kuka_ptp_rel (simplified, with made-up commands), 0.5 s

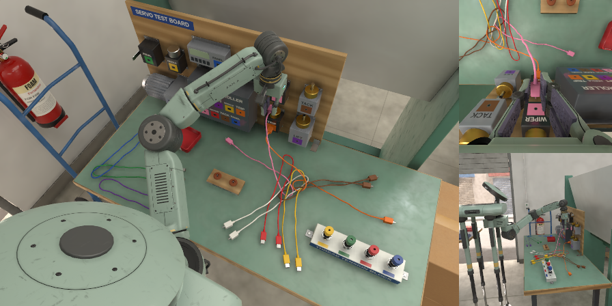R joints -43 113 76 75 -106 -105 -38, 795 12 242, 8 0 -100, 0 100 0, 17. Torso joints 597. Base. Camera 144 -228 1008, 48 30 -83, 45 -89 -6

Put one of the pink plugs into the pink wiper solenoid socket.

PTP_REL {A1 3.17, A2 0.39, A3 2.31, A4 -5.77, A5 0.74, A6 0.29, A7 3.14}
GRIP(0.1)
